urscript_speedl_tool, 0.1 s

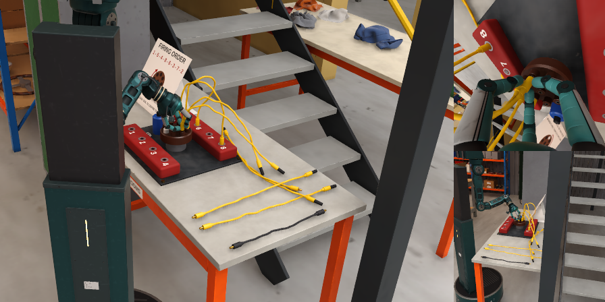R -118 966 1866, 37 88 30, -89 24 39, 17, tips 0 -21 152, 12 7 150, -13 8 151. Base. Camera 1952, 3 50 87, 100 -6 0

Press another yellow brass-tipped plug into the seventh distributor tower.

speedl(in_tool([-0.006, -0.011, -0.012, -0.15, 0.38, -0.06]), a=5)
rq_move(227)
set_thumb([0.000, 0.000, 0.000])
set_index([0.000, 0.000, 0.000])
set_middle([0.000, 0.000, 0.000])
set_base([0.000, 0.000, 0.00])
